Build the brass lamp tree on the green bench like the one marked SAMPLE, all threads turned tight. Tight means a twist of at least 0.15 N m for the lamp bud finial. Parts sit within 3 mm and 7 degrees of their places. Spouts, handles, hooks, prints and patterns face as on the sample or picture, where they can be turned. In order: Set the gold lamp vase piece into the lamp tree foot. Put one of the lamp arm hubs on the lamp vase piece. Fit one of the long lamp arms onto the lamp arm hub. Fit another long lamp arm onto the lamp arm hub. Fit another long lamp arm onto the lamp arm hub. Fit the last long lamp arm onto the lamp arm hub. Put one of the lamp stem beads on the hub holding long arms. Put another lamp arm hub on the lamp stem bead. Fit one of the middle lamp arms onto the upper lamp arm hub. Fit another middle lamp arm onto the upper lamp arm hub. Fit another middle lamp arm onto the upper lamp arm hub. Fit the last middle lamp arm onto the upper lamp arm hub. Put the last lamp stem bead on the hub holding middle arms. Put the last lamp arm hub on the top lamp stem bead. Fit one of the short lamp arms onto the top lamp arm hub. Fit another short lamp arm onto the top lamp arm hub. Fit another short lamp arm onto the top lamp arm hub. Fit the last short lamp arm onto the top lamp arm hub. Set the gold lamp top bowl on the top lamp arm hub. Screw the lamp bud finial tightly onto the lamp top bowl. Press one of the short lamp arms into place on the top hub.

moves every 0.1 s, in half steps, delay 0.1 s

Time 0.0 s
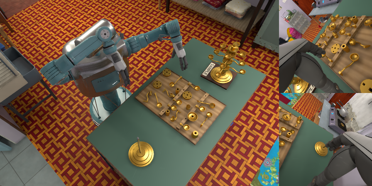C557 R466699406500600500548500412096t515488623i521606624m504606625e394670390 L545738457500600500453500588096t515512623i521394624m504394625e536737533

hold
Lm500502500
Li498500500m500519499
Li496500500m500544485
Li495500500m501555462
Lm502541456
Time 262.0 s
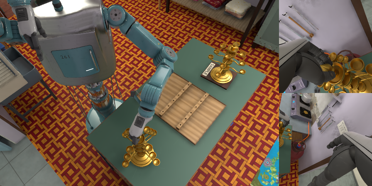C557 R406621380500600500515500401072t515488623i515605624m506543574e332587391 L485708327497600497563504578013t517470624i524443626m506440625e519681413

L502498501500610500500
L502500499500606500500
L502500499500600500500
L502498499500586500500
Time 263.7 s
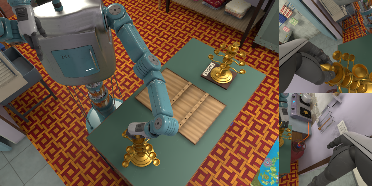C557 R406621380500600500515500401072t515488623i515605624m506543574e332587391 L485708328494600501598506480013t516469624i524442626m506440625e498663387

L501500498500500500500
hold
hold
hold
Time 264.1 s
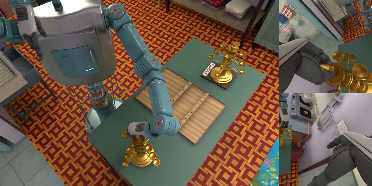C557 R406621380500600500515500401072t515488623i515605624m506543574e332587391 L485708328494600500598506480015t517470624i524441626m506440625e498664387

Lt498494498i499505498m500504498
Lt500499500i500501500m500501500
Lt500501500i500499500m500499500
Lt500502500i500499500m500498500
Lt499502500i499498500m500498500
Lt499502500i499498500m500497500
Lt499506500i500490499m500493500
Li500488499
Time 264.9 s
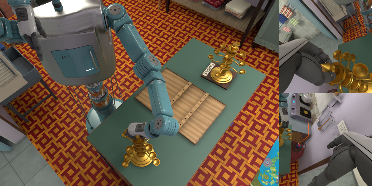C557 R406621380500600500515500401072t515488623i515605624m506543574e332587391 L485708327494600500598506480020t516473624i524438626m506437625e498663387

Lt499503500i500493499m500495500
Lt499499500i500499500
L499500502501494498500
L500500500503478497500t500499500
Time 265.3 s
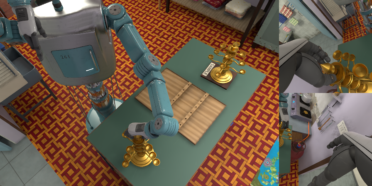C557 R406621380500600500515500401072t515488623i515605624m506543574e332587391 L485708327494600501598506480031t515476624i524430625m506431625e499664387

L502500501502458494500
L500500500501436490500
L498500499502418486500
L496498499507408481500
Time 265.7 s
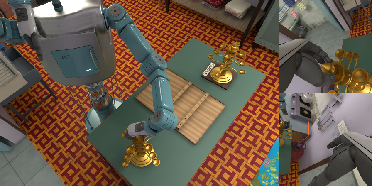C557 R406621380500600500515500401072t515488623i515605624m506543574e332587391 L485708327501600501599499516030t515476624i524430626m506431625e509673398

L495498497512402476500
L493500494519398476500
L496500493522398479500
L500500494525398484500
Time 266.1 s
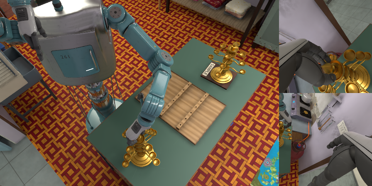C557 R406621380500600500515500401072t515488623i515605624m506543574e332587391 L485708327513598516563479575030t515476624i524430626m506431625e512675401

L502500494523398490500
L503502495517398496500
L507500498511398499500e488496489
L508500502504398501500
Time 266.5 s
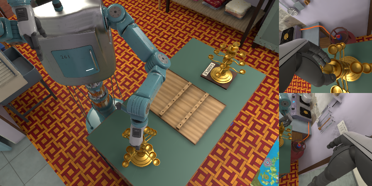C557 R406621380500600500515500401072t515488623i515605624m506543574e332587391 L485708327499593536496464593030t515476624i524430626m506431625e509674397

L506500502500398500500
L503502503500398500500
L503500503500398500500e484506490
L503500505500398500500e494486490
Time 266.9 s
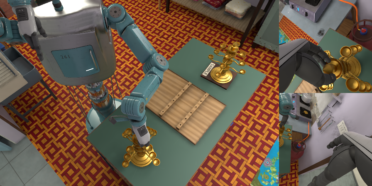C557 R406621380500600500515500401072t515488623i515605624m506543574e332587391 L485708327474593526434463566030t515476624i524430626m506431625e506676396

L504500507500398500500e505466489
L504500507500398500500e507456487
L502500507500400500500e504454485
L501498504500418500500e500460485
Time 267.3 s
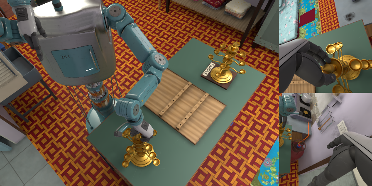C557 R406621380500600500515500401072t515488623i515605624m506543574e332587391 L486708327463593502407463505030t515476624i524430626m506431625e507668394

L499498504500440500500e499472489
L499500502500468500500
L500500500500488500500
L500500500
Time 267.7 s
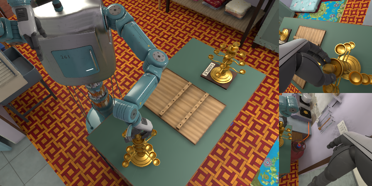C557 R406621380500600500515500401072t515488623i515605624m506543574e332587391 L486708328465593489412463471030t515476624i524430626m506431625e507664392

hold
hold
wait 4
Lt500496500i500506500m500505500e502492501
L500502500499500502500
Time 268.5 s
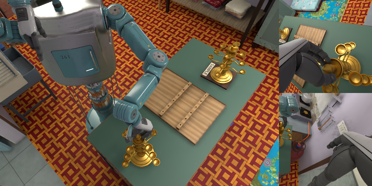C557 R406621380500600500515500401072t515488623i515605624m506543574e332587391 L486708328465593489412463471030t515475624i524431626m506431625e507664392

Lt500496500i500506500m500505500
L500500500500504500500t500501500m500501500
L499500498500520500500t500496499i499502499m500502499e510482503
L499500496500540500500t501490498i499504498m500504498e515470504
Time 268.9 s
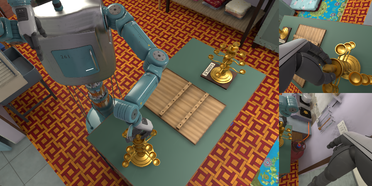C557 R406621380500600500515500401072t515488623i515605624m506543574e332587391 L486708328464593489411463473023t515474624i524436626m506435626e508662393

L500500494499570502500t501487497i499506498m500506498
L500500494499596502500
L498500491500610500500t500488497i499507499m500507498e523486516
L496500491500614500500
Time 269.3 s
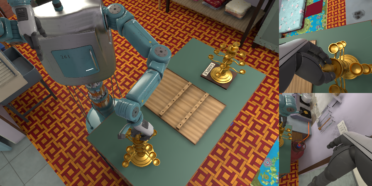C557 R406621380500600500515500401072t515488623i515605624m506543574e332587391 L486708327464593510410462524021t516472624i524436625m506435625e512658395

L494500492500614500500
L493500494499614502500m500507497
L493500496499614502500
L492500498500614500500
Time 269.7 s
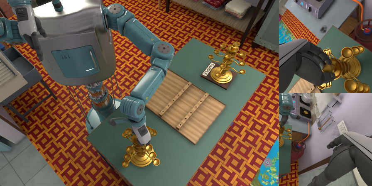C557 R406621380500600500515500401072t515488623i515605624m506543574e332587391 L485708327483593534457462582021t515472624i524437626m506435625e515658397

L492500500500614500500
L492500500500614500500
L493500502500614500500
L493500502500614500500
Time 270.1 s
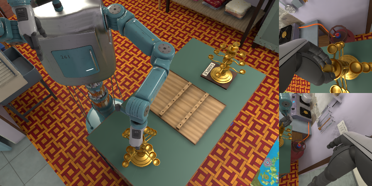C557 R406621380500600500515500401072t515488623i515605624m506543574e332587391 L485708327513593535531463588021t515472624i524437626m506435625e514659397

L495500505502614501500
L497500505502614501500e476494479
L497500505501614498500
L498500508501614498500
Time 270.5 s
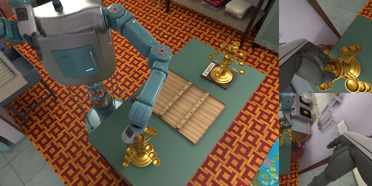C557 R406621380500600500515500401072t515488623i515605624m506543574e332587391 L484708327534593515585463537021t516472624i524437626m506436625e509659393

L500500508500614500500e476488479
L502500507500614500500e478482480
L505500505501614498500
L505500505501614498500
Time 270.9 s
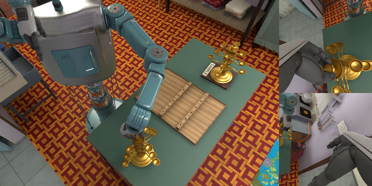C557 R406621380500600500515500401072t515488623i515605624m506543574e332587391 L484709328534593485585463463021t516472624i524437626m506436625e505657390

L505500503501614498500
L508500502501612498500
L506500502499592498500
L504500499499566498500
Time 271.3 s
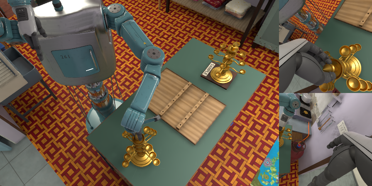C557 R406621380500600500515500401072t515488623i515605624m506543574e332587391 L485709328512593465533463413021t516472624i524437626m506436625e503656388

L502500499501536498500
L501500498501514498500
hold
Lt498487496m500506498
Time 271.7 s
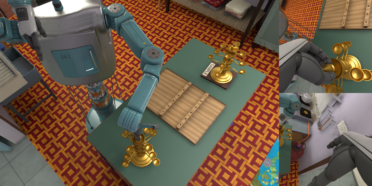C557 R406621380500600500515500401072t515488623i515605624m506543574e332587391 L485709328504593463512463408021t516472624i524437626m506436625e503656388

hold
hold
hold
L499500498498500499500
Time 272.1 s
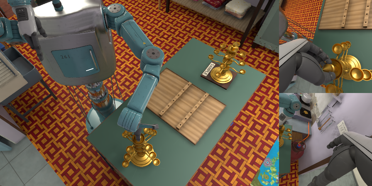C557 R406621380500600500515500401072t515488623i515605624m506543574e332587391 L485708328504593463512463408021t516472624i524437626m506435625e503656388

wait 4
L498500499500500500500
hold
hold
hold
Lt499492498i500504499m500504499
Lt500498500i500501500m500501500
Lt500501500i500499500m500499500
Lt500501500i499498500m500498500
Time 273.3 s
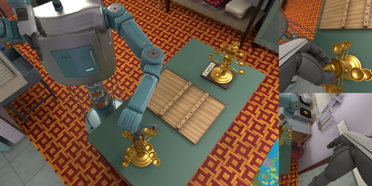C557 R406621380500600500515500401072t515488623i515605624m506543574e332587391 L485708328503593464512463408022t516473624i524436626m507435625e503656388

Lt499502500i499498500m500497500
Lt500502500i500498500m500497500
Lt500503500i500498500
Lt500501500
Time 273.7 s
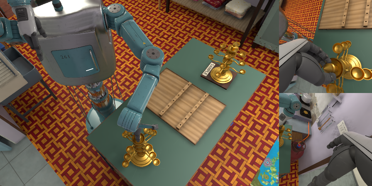C557 R406621380500600500515500401072t515488623i515605624m506543574e332587391 L485708328504593463512463408028t516476624i524432626m507432625e503656388

Li500498500m500499500
L502500501i500498499
L502500501500494500500t499500500
L500500500499478498500
L496502499499454498500
